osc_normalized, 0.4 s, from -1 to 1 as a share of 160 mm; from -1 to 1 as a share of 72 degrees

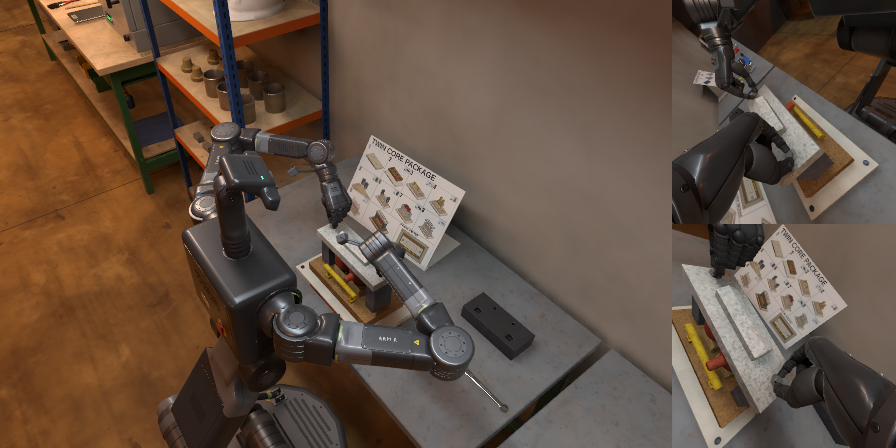R 374 -75 1060, 0 0 -100, 85 53 0, 2, tips 14 34 124, 16 58 125, 6 45 63, -10 41 57, -22 41 52. L 366 163 1061, 1 0 -100, 15 99 0, 1, tips 15 -36 123, 16 -59 126, 7 -45 63, -10 -41 57, -22 -41 52. Base. Camera -285 -828 2185, 40 60 -69, 83 -56 0

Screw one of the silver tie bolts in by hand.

[0.001, 0.002, -0.002, 0.005, 0.001, -0.554, 1.00, 0.000, 0.000, 0.000, 0.000, 0.000, 0.000, 0.000, 0.000, 0.000, -0.006, 0.005, -0.002, 0.000, 0.000, 0.000, 0.003, -0.005, -0.002, -0.002, -0.002, -0.551, 1.00, 0.000, 0.000, 0.000, 0.000, 0.000, 0.000, 0.000, 0.000, 0.000, -0.003, -0.009, -0.009, 0.000, 0.000, 0.000, 0.000, 0.000, 0.000]
